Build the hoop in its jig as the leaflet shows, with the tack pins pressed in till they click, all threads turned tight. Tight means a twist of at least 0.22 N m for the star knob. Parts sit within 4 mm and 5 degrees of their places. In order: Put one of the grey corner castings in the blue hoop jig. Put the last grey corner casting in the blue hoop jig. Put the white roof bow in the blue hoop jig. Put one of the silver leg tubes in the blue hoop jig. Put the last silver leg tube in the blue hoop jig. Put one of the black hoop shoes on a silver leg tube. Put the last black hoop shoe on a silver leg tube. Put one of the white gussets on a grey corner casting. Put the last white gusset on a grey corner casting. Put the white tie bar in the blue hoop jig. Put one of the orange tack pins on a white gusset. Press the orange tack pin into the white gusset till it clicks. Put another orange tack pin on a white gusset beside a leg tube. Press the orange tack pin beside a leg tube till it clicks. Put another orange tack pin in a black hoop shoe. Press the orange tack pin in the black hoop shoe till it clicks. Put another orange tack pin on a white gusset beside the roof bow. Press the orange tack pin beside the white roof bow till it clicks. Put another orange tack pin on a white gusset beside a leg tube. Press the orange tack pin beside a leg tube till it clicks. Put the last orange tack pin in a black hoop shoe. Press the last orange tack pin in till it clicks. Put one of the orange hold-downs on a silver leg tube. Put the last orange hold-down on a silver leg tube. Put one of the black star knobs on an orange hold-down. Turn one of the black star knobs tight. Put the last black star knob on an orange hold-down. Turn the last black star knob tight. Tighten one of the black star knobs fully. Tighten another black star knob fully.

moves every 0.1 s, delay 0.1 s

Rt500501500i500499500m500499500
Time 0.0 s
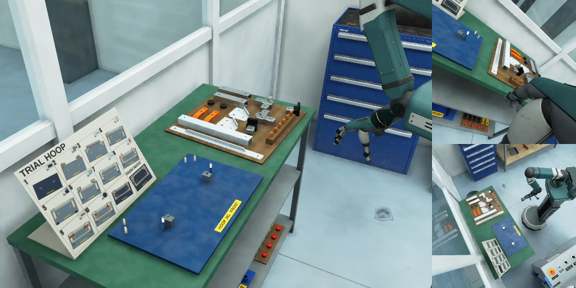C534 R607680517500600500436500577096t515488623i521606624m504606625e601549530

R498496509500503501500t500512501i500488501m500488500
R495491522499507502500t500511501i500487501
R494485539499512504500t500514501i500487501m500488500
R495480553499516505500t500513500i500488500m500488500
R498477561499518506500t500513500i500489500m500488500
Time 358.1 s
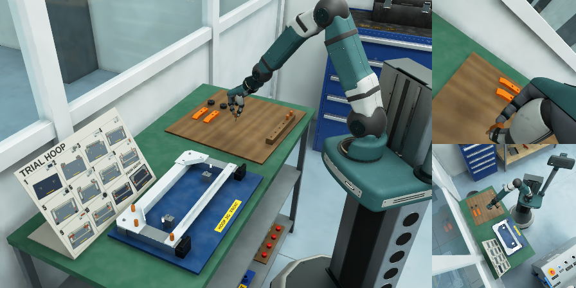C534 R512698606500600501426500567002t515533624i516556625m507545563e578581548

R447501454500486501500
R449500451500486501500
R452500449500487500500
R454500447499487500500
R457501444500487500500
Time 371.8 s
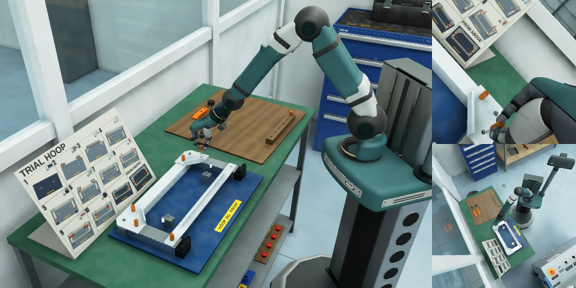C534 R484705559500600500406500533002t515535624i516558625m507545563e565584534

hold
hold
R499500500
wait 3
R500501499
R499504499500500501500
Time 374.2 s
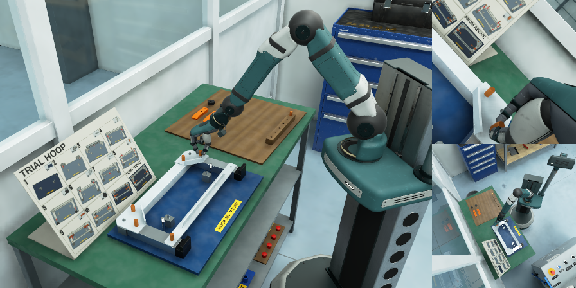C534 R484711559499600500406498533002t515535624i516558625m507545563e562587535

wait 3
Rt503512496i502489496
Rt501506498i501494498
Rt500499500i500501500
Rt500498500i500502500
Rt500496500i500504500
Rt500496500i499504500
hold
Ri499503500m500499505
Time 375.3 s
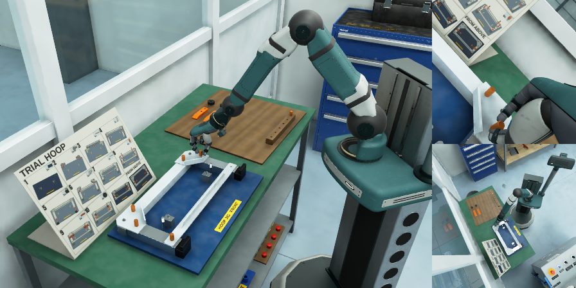C534 R484711559499600500406499533008t515531624i516562625m507545562e562587535

Rt500499500i500502500m500499504
R500496500m500499508
R500490500m499500505
R498487501m499500504
R493489502m500500502
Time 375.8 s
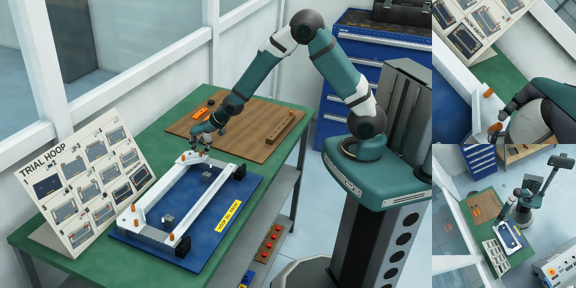C534 R484708559499600500406498533010t515529624i515565625m506544570e563586535

R490493504500500499500m500500502
R489497504m500500502
R492502503500500499500m500500502
R497507501m500500502
R500510500
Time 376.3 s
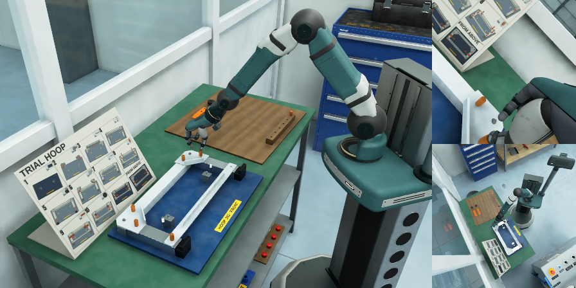C534 R480707560500600500406500533010t515529624i515565625m506544573e562587535

R501512500
R501514500t499498501
R502516500t498496501
R502516500
Rt498494502
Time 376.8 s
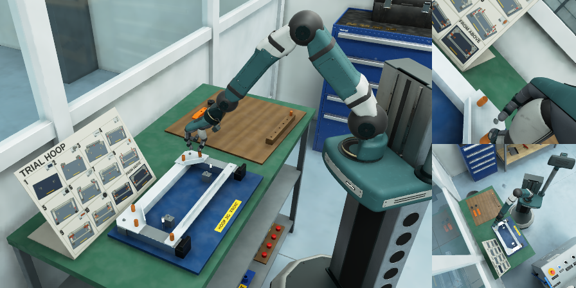C534 R479707560499600500406499533007t517532623i515565625m506544574e561588535

R501516501t497493503
Rt497492503
Rt497491503
R502517501
R503519501t496490503
R503520501t496489503
R502520500t496488503
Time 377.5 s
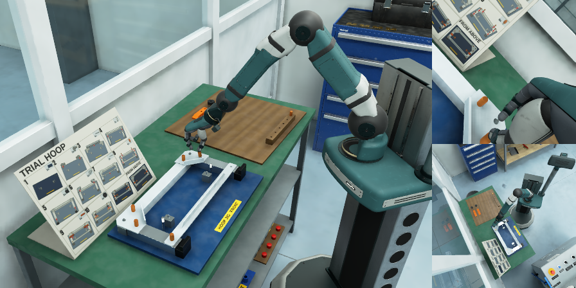C534 R479707560500600500406500533007t516533623i515565625m506544574e561588535

Rt495487503
Rt496486503
Rt496486502
R504521500t496485502
hold
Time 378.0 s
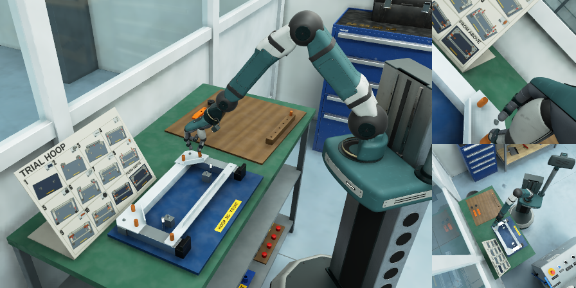C534 R479707560500600500406500533007t516532624i515565625m506544574e561588535

Rt496484502
R503515501
R503515501
Rt497491501
R503515500
Rt497492501
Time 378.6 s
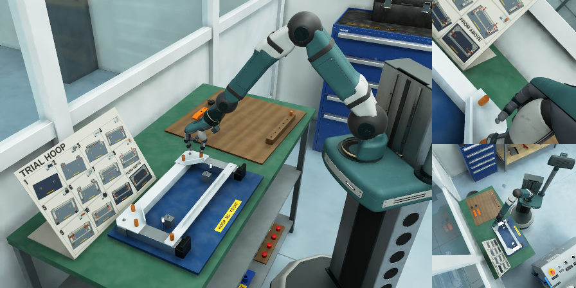C534 R479709560500600500406500533014t515526625i515565625m506544574e560588536

Rt497493501
Rt497494501
R503509500
R503500500t497495501
R505488506500501501500
R507474514500503501500t498496501
R513474528500506501500t502505500
R521485545500510500500t503507499
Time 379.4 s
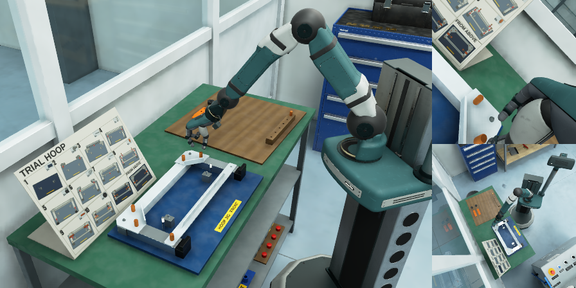C534 R481702563500600500407500536018t512521626i515565625m506544574e566584536

R528497555500512500500
R533502558500513500500
R536503556501513500500
R539503555500513500500
R542503554500514500500
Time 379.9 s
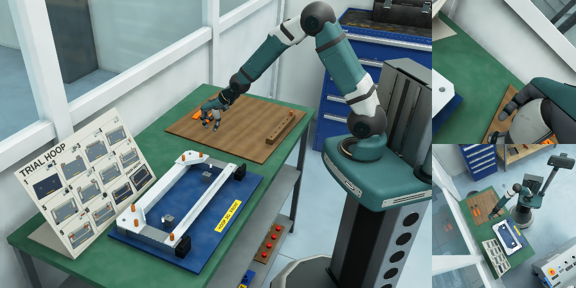C534 R496700591500600500417500556011t515528625i515565625m506544574e573583546

R544504552500514500500
R547504550501513500500
R549503547501513499500
R552503545500513499500
R554503542500514500500
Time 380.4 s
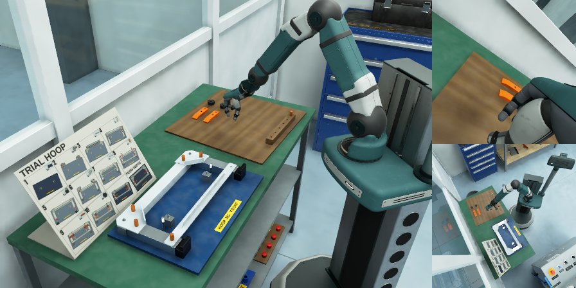C534 R518702616500600500433500574011t515528625i515565625m506544574e581583555

R556504539500514500500
R558503537500514499500
R560503534501513499500
R561503531501513499500
R563503528500514500500
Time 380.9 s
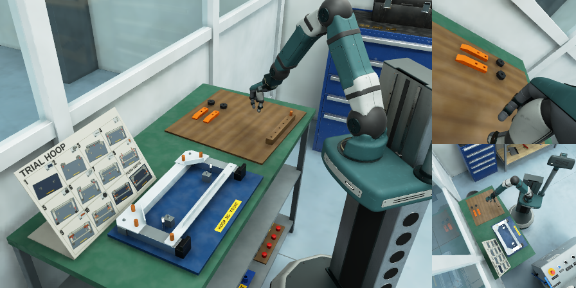C534 R546704635500600500453500588011t515528625i515565625m506544574e591583562

R564503525500514500500
R560504520500513500500
R553504515500511499500
R543505511500508499500
R531508507501506499500
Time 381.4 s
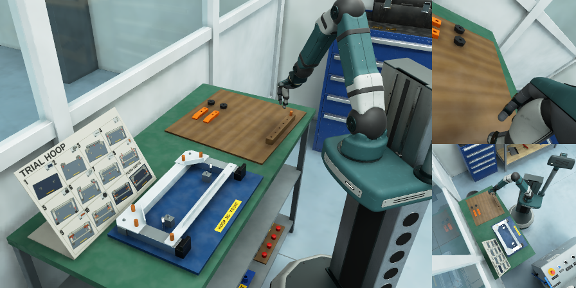C534 R574705646500600499474501597011t515528625i515565625m506544574e601584566

R518507504
hold
R503501500
hold
R501500500
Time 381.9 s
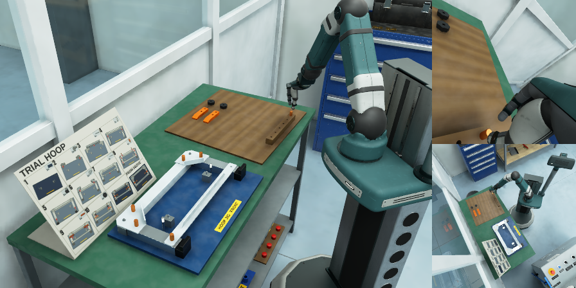C534 R581707647500600500478500598011t515528625i515565625m506544574e602585567

hold
hold
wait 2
R500507500
R500515500499501500500
R500518501
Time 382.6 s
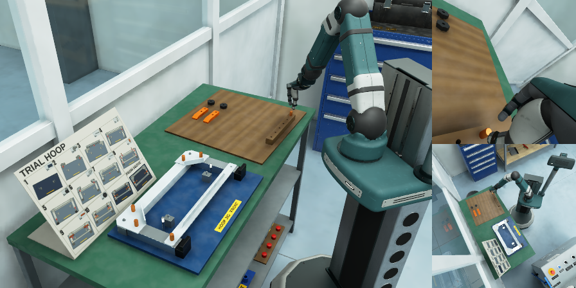C534 R581708647500600500478500598011t515528625i515565625m506544574e602585568

R500517501
R500513499
R500508499501500500500
R500504500
hold
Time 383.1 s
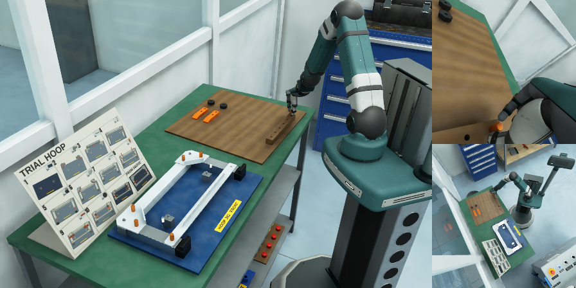C534 R581716647500600500479500598011t515528625i515565625m506544574e601589573

hold
hold
Rt500505500i500495500
hold
Rt500505500i500495500
Rt500505500i500495500
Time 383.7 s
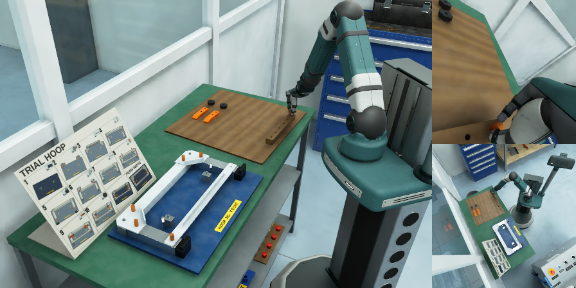C534 R581716647500600500479500598004t515533625i515560626m506544574e601590573

Rt500505500i501495500
Rt500502499i500498499
Rt501506498i501494498m500500499
Rt501511496i502490496m500500497
Rt501514495i502487495
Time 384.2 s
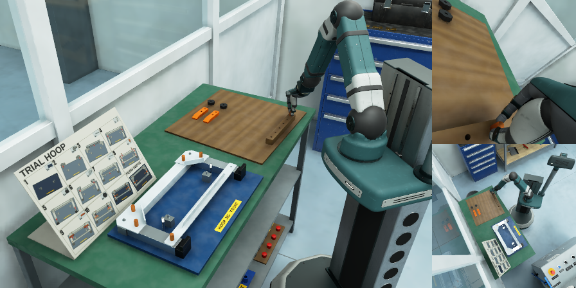C534 R581716647500600500479500598002t515535624i516558625m506544573e601590573

Rm500500497
Rm500500497
Rt502513496m500500497
Rm500500497
hold
Rm500500497
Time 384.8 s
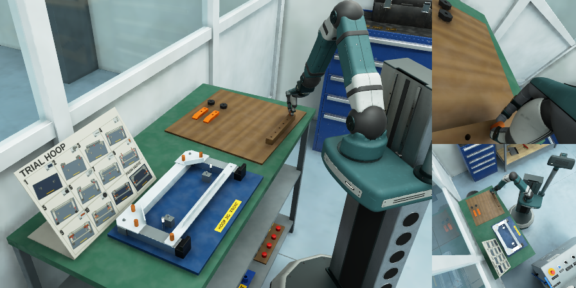C534 R581716647500600500479500598001t515535624i516558625m507544568e601590573

R500495500
R500486500
R499474499m500500497
R498464498
R486463493500497500500
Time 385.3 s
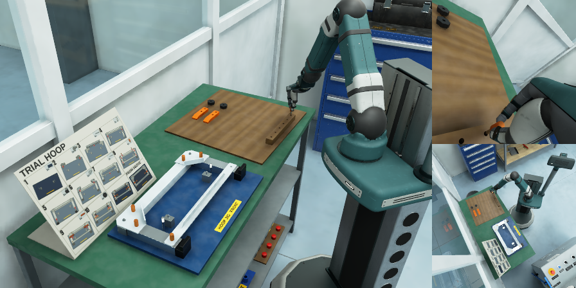C534 R581706647500600500479500598001t515535624i516558625m507544564e602584567

R467471483500492500500
R451482474499488500500
R445492468499487500500
R445498464500486500500
R446501460500486500500
